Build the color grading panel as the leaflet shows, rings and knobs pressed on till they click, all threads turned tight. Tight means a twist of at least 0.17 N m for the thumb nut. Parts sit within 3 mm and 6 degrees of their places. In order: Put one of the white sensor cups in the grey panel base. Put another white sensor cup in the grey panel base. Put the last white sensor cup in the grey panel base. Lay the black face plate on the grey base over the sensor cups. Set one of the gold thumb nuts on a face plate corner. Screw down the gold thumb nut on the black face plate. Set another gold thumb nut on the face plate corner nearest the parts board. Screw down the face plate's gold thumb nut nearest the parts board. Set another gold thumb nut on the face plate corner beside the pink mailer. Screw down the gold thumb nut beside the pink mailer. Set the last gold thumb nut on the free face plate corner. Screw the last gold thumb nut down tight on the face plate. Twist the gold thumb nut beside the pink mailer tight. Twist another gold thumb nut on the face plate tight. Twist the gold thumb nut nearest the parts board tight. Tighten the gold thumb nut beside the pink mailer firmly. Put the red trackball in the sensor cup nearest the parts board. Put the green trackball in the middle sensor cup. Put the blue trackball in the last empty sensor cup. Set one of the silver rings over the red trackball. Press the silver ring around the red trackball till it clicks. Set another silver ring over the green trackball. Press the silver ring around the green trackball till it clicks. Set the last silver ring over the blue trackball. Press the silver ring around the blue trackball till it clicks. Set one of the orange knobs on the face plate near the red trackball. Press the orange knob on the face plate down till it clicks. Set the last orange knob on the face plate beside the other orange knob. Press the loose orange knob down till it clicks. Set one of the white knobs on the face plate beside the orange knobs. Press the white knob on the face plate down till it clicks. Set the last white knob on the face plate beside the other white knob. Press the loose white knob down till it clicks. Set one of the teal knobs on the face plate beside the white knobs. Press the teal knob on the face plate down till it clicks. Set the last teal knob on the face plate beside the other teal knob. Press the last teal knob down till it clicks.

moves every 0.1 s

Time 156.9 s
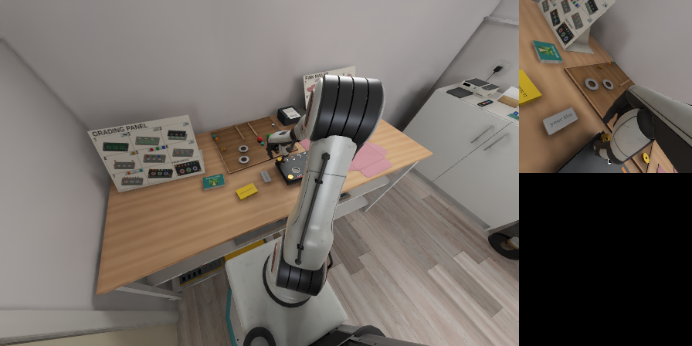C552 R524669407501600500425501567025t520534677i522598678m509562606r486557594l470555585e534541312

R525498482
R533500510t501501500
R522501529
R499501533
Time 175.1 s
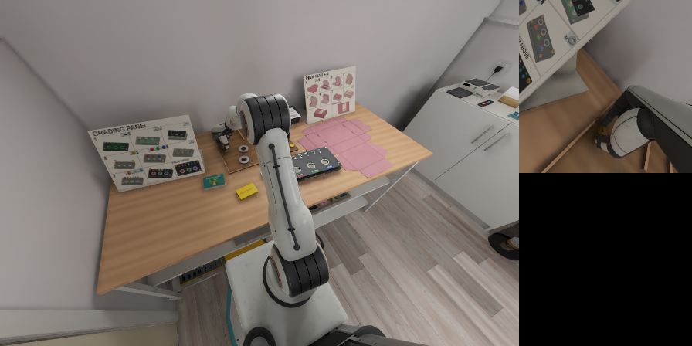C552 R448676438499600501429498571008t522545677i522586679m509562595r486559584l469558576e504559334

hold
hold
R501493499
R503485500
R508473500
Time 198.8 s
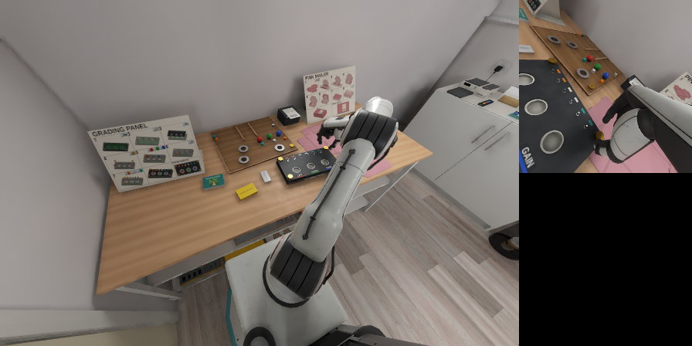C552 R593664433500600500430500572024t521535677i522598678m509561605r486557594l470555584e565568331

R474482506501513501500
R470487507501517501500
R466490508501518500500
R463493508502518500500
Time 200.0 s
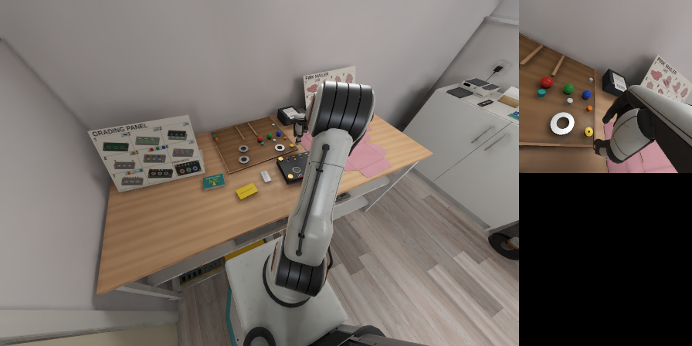C552 R554663444500600505499495600024t521535677i522598678m509561605r486557594l470555584e537548322

R491510501502512499500
R495508500501510500500
R498505500501506500500
hold
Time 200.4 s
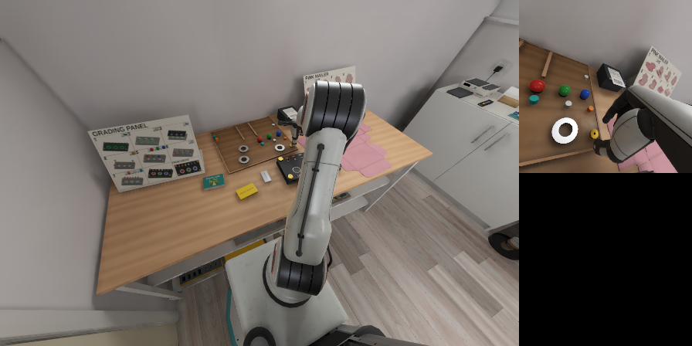C552 R551667445501600507514493599024t521535677i522598678m509561605r486557594l470555584e535548323

hold
hold
hold
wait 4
R499504499t500506500i499495500
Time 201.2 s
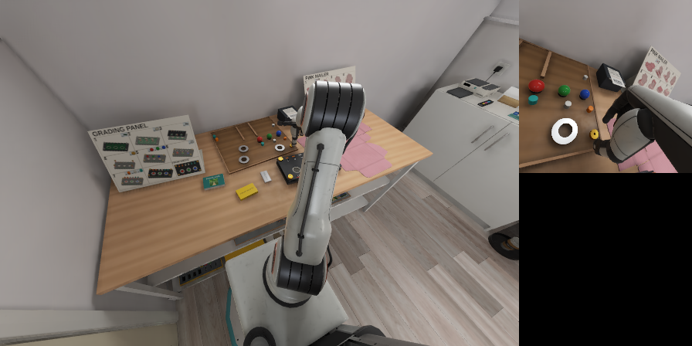C552 R551667445501600507514493599024t521535677i522598678m509561605r486557594l470555584e534548323

R498509500t500507500i499494500
R497514501499500500500t500502500i500497500
R498516501t501505499i501494499m500500498r500500498l500500499
R499514500t500501500i500497500m500501500r500501500l500500501
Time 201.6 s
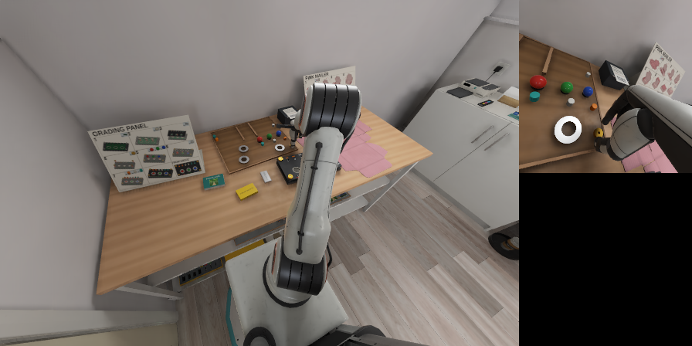C552 R550673446501600506514494599015t521541677i522593678m509561605r486557593l470555584e535550326

R500510499t500501500m500500501l500500501
R500504499r500500501
hold
hold
Rt500503500i500495500
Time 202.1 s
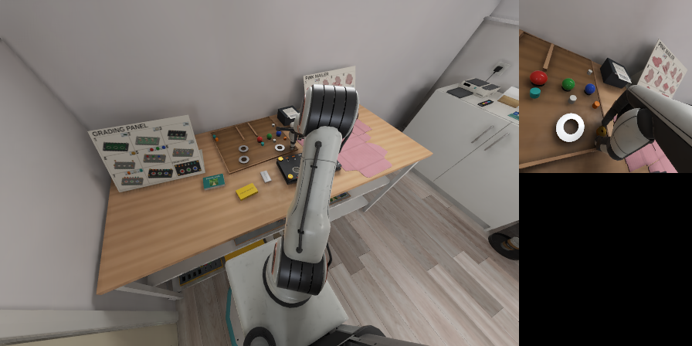C552 R550676446501600506514494599013t521542677i522591679m509561606r486557594l469555585e535551328

Rt500505500i501493500
Rt500506500i501493500
Rt500501499i500497499
R500500499t500505498i500494498m500500498r500500498l501500499
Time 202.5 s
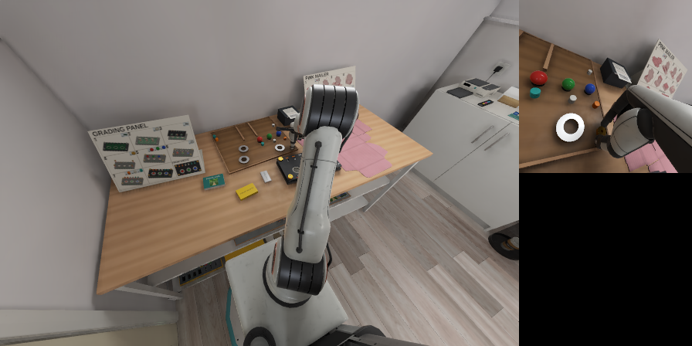C552 R550676446501600506514494599009t522544677i522586679m509561606r486557594l469555585e535551328

Rt500506498i500493498m500500495r500500496l501501496
Ri501495499r500500496
Rm500500495r500500496l501501496
Rm500500495r500500496l500501497
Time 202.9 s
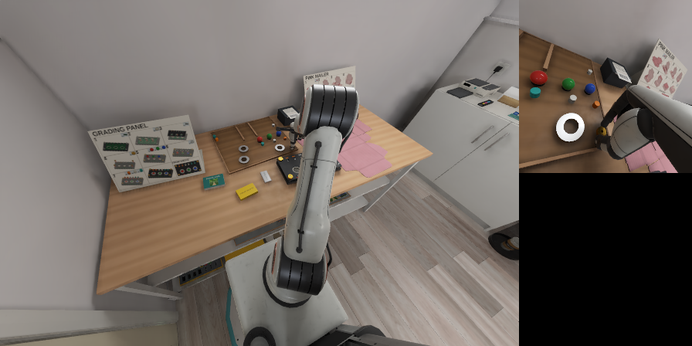C552 R550676446501600506514494599008t522544677i522585679m509562600r486557589l470556581e535551328

Rr500500496l500501497
Ri500495498m500500496r500501497l500501497
R500498499
R500493499m500501498r499502498
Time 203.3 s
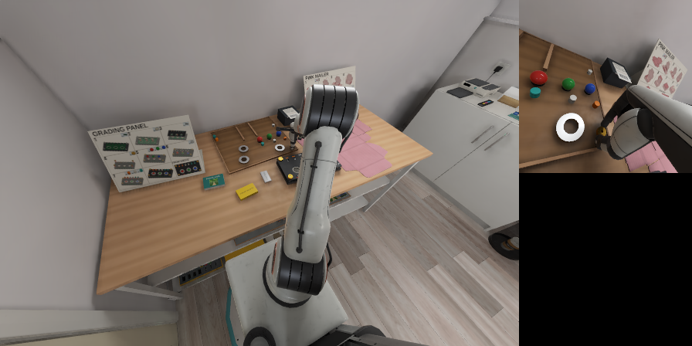C552 R550676446501600506514494599009t521544677i522585678m509562595r486558585l469558577e535551327

R501485498
R506472494
R513464489500501500500
R524464481
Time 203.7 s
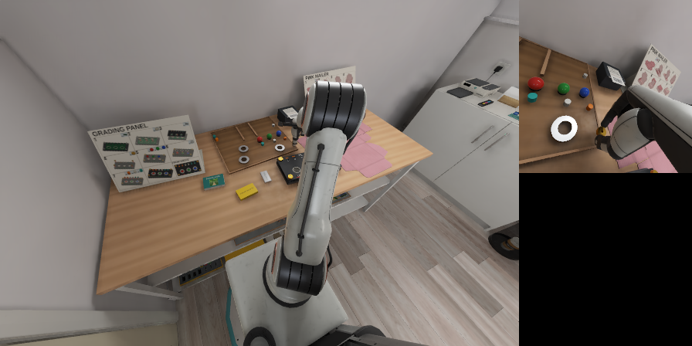C552 R553666444501600507515493599009t521544677i522585678m509563595r486559584l469558576e535547321

R533471474499501500500
R540481469
R542489467500501500500
R544495466
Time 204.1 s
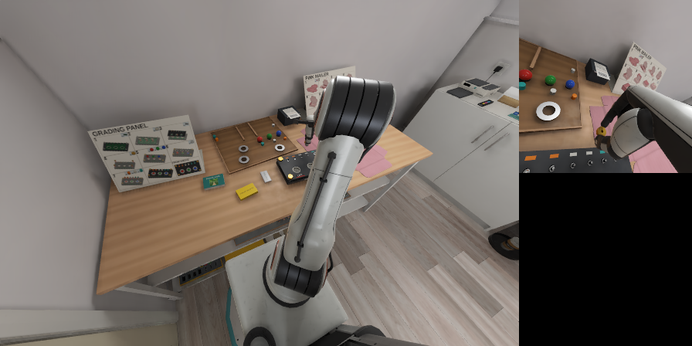C552 R569657431501600507516493598009t521544677i522585678m509563594r486559584l469558576e538541311

R543498467499501500500
R544500466499502500500
R543500466
R542501466500501500500
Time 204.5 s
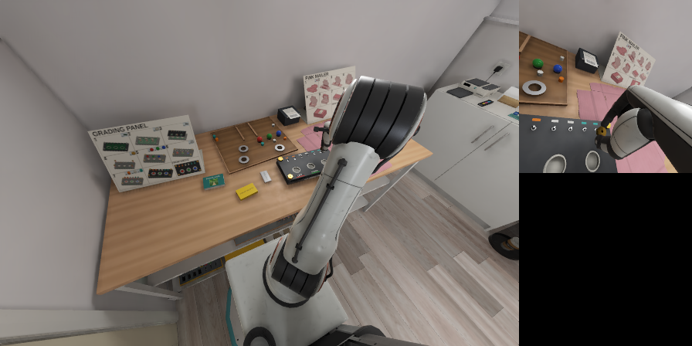C552 R588656417501600507518493598009t521544677i522585678m509563594r486559584l469558576e543539304

R542503466499501500500
R539507470499502500500
R534511474
R522512482
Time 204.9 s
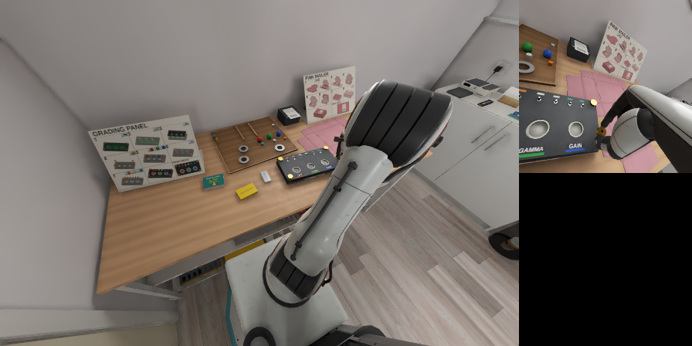C552 R605659404501600507520493598009t521544677i522585678m509563595r486559584l469558576e548539301

R510510491
R502506497
R500502499500501499500
hold
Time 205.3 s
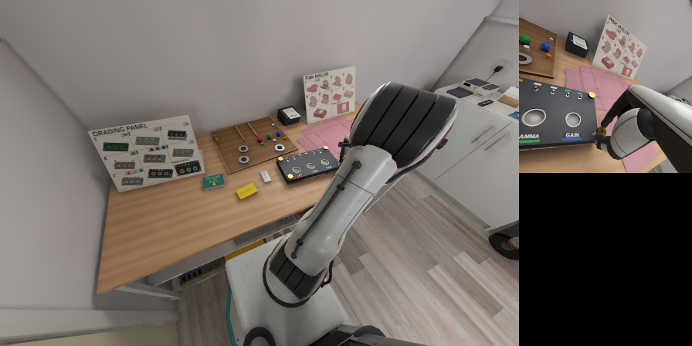C552 R608663402501600506520494598009t521544677i522585678m509563594r486559584l469558576e550540302

Rt502506499
hold
hold
hold
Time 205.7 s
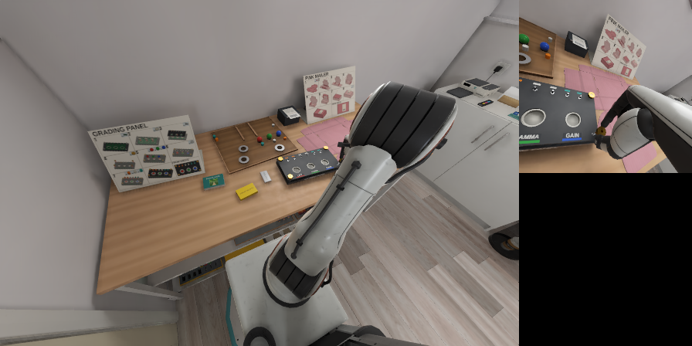C552 R608663402501600506521493598009t522544677i522585678m509563594r486559584l469558576e550540302

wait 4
R499500499
R498501499
R496502500
R496502500
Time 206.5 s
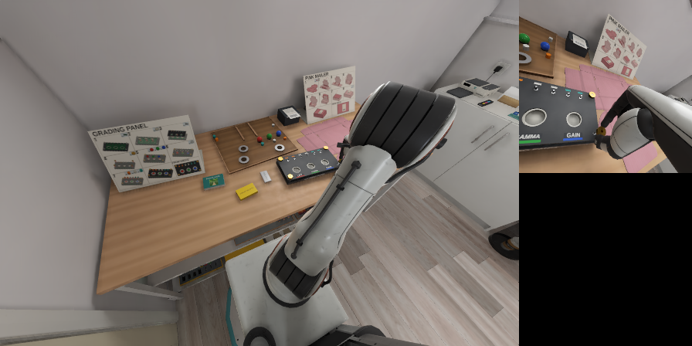C552 R607663402501600506521493598009t522544677i522585678m509563595r486559584l469558576e550540302

R496502500
R497502500
R498502500
R499501500
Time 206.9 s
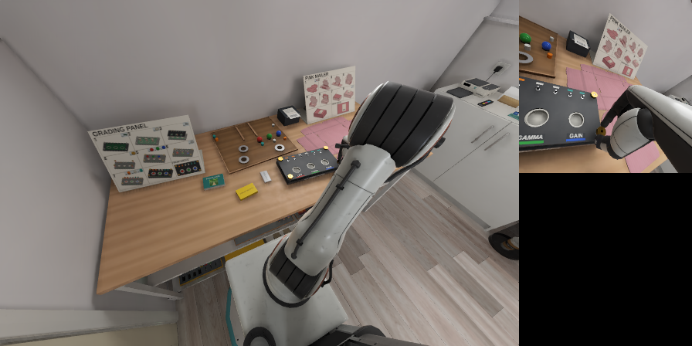C552 R606665402501600506521493598009t522544677i522585678m509563595r486559584l469558576e550540302

R500501500
R501501501
R501502500
R500503499
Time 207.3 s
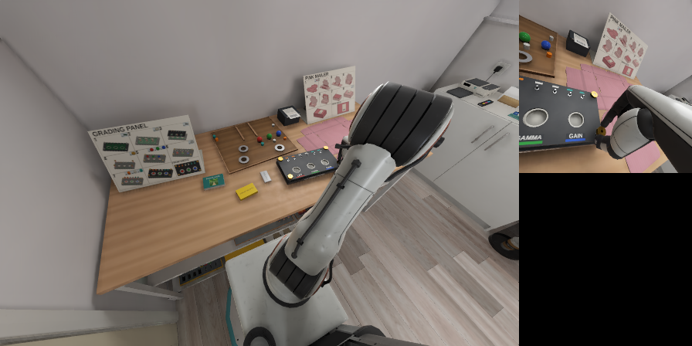C552 R606666403501600506521493598009t522544677i522585678m509563595r486559584l469558576e551541303

R499504499
R499504499
R499503500
Rt500506499
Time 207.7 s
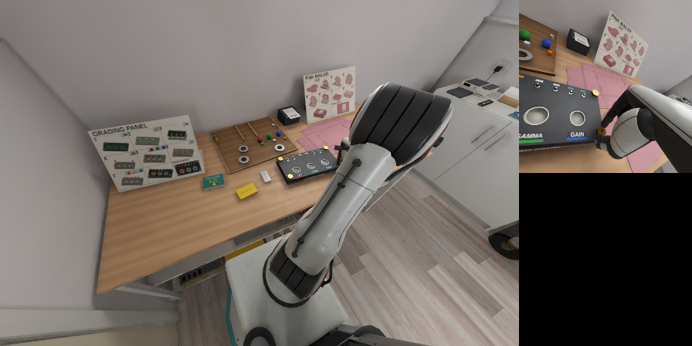C552 R606668403501600506521494598009t522544677i522585678m509563595r486559584l469558576e551541304

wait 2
R499499499
Rt500503499i501497499
Rt500501500i500499500
Rt500499500i500501500
Rt500498500i499501500
Rt500497500i499502500
Rt500497500i499503500
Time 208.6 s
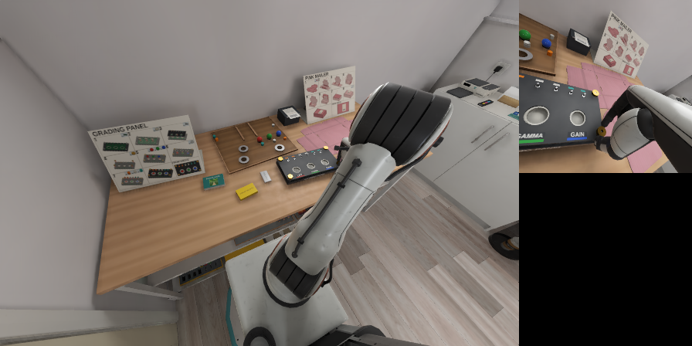C552 R606668403501600506521493598013t522541677i522588678m509563595r486559584l469558576e551541304

Rt500493500i499509500m500500503r500500503l500499502
Ri500510500m500501504r500497504
Ri500507500m500501505r500497505l500499502
Rm500500503r500498504l501500502
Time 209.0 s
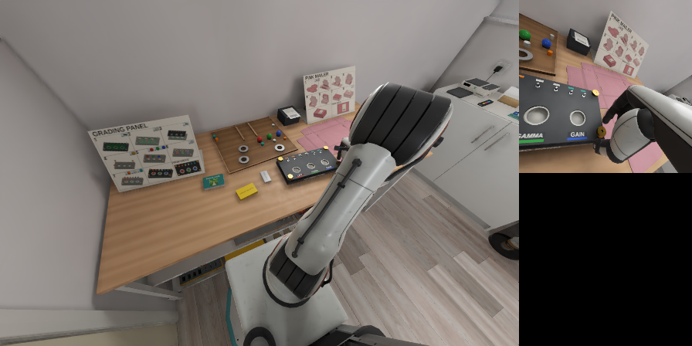C552 R606668403501600506521493598024t522535677i522598678m509564599r486556589l469557579e551541304

Rm499500503r500500503l501500502
Rm499500503r500500503l501500502
R499500500499499501500r500501502l500500502
R499501500495499501500m500500502r500501502l500500502
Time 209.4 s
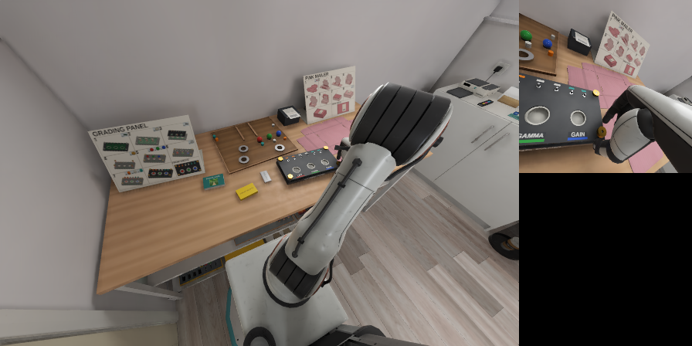C552 R606668403500600505520495598025t522535677i522598678m508563602r486556592l469557582e551541304

R494502497494500501500m500499502l500500502
R482501490l501500502
R488500486499500500500m500499502
R516499486l501499501
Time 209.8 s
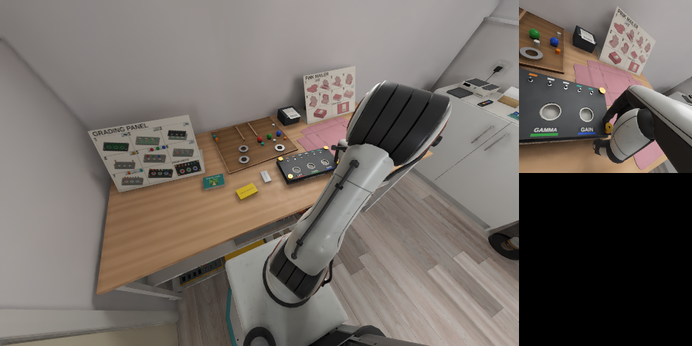C552 R603668399500600500520500598025t522535677i522600679m509562605r486557593l470556584e550540303

R534499498
R528500519i499497499
R502500531
R474500524
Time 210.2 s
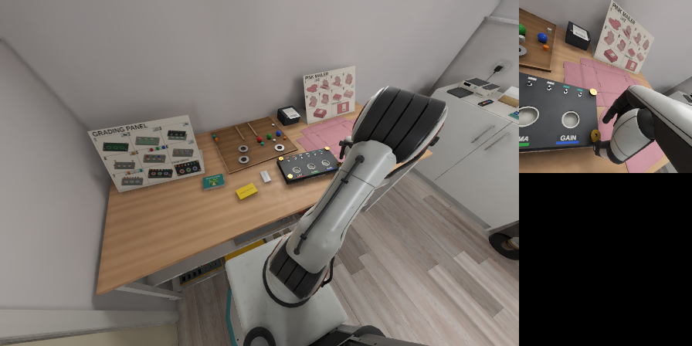C552 R609669406499600500520501598027t518531677i521598678m509562605r486557594l470556584e554544308

R462498504
R470498480t505505499
R494499469t501502500
R525499476i500499500
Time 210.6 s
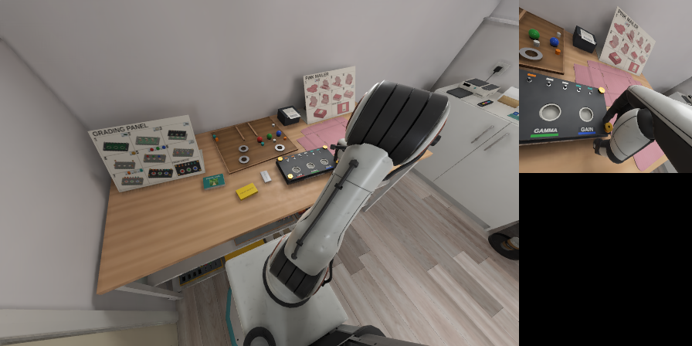C552 R603668399500600501520499598024t522535677i522600678m509562605r486557594l470556584e549540303

R536500495
R528500519
R502501530
R474500524
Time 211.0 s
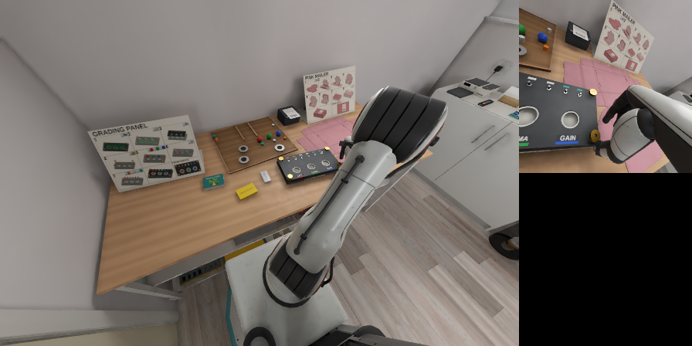C552 R609669406499600500520501598027t517532677i521598678m509562605r486557594l470556584e555544308

R462498505
R470499480t506504499
R495499468t502502499
R525499475t500500499
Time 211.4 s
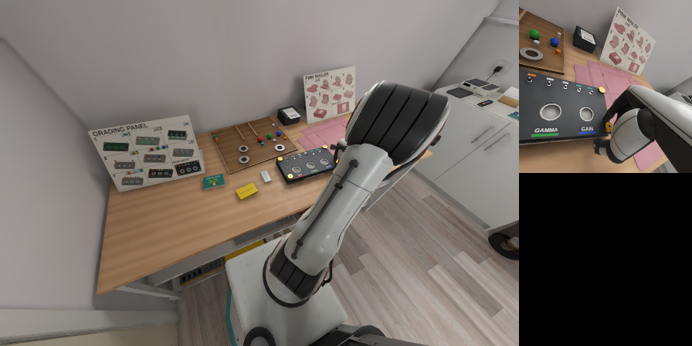C552 R602668399500600501520499598024t522536676i522600678m509562605r486557594l470556584e549540303

R536500495t499499500
R529500519
R502500530
R474499524
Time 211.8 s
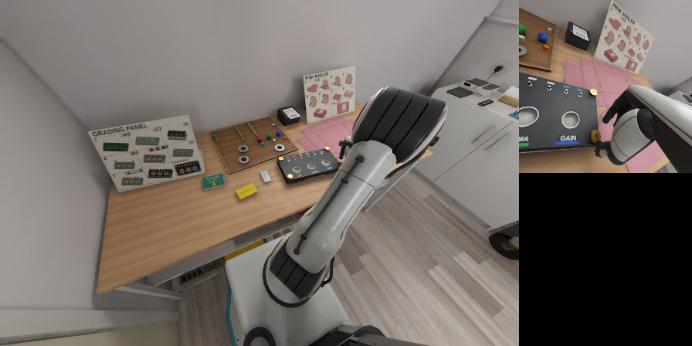C552 R609669406499600500520501598028t517531677i521598678m509562605r486557594l470556584e554544308

R463498504
R471498480t505505500
R493499469
R525499475t500501500
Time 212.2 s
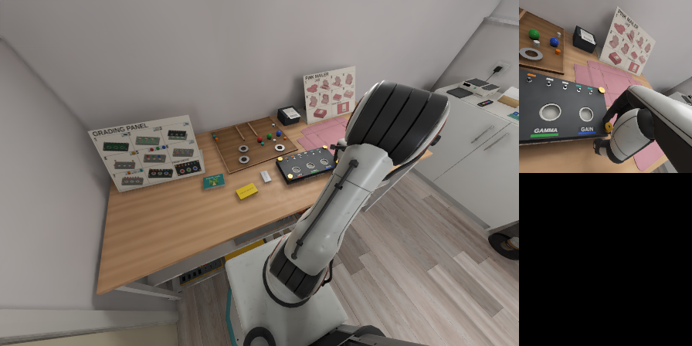C552 R602668399500600501520499598024t522536677i522600678m509562605r486557594l470556584e549540303

R536500495
R528500519t500499500
R502500531
R474500524
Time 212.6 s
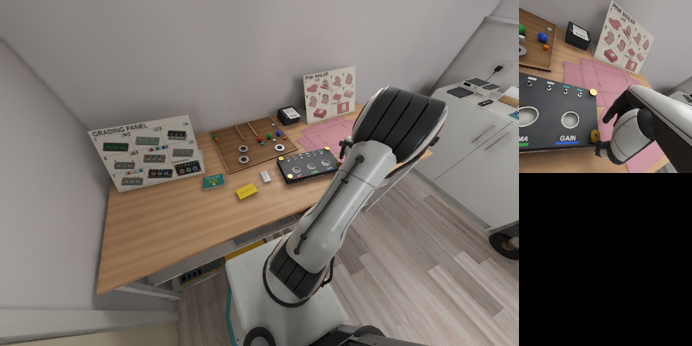C552 R609669406499600500520501598027t517532677i521598678m509562605r486557594l470556584e554544308

R462498504t502503500
R470498480t505504500
R494499469t501502500
R524499475
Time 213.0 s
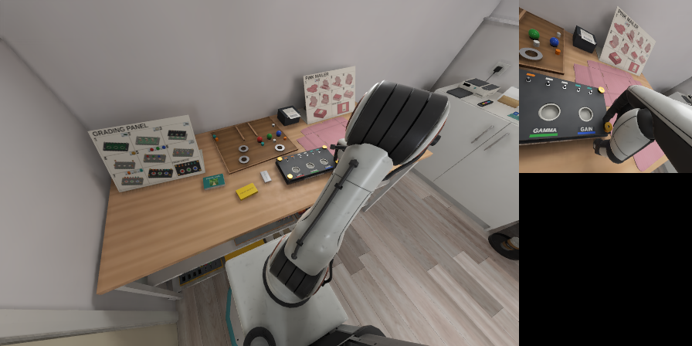C552 R603668399500600500520499598024t522535677i522600678m509562605r486557594l470556584e549540303

R536500495
R528500519i500497500
R503500530
R474499524i500499500
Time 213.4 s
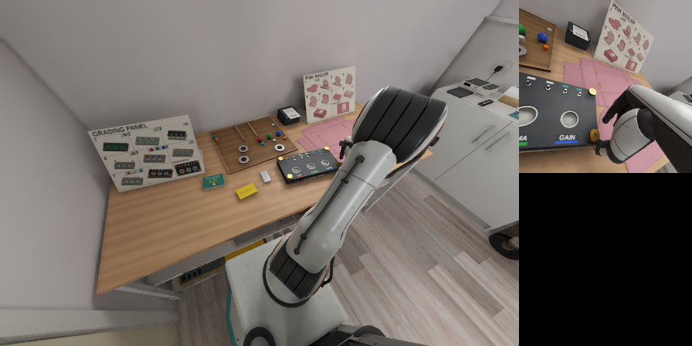C552 R610669406499600500520501598026t517532677i522598678m509562605r486557594l470556584e555544308

R467498507t501501500
R486498490t506504500
R506499483t502502500
R508499489
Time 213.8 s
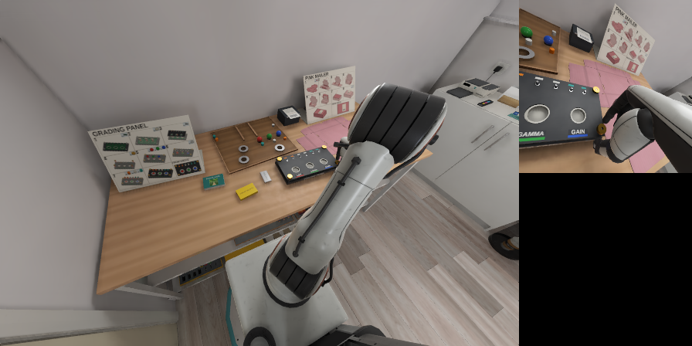C552 R606668403500600500520500598023t522536677i522598678m509562605r486557594l470556584e552542306

R502500496
Rt500499500
hold
R499499499
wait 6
